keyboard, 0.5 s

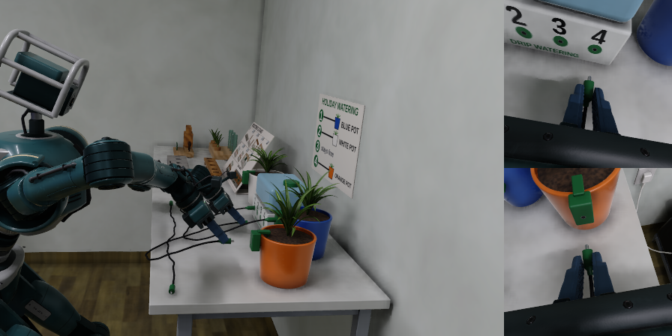R -38 465 1180, 66 74 12, 22 -4 -97, 14. L 7 535 1525, 71 70 13, 18 0 -98, 13. Base. Camera 584, 2 23 97, 100 -8 0

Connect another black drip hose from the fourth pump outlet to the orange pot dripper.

R> d31 w6 k1 x13 L> d35 w6 x13
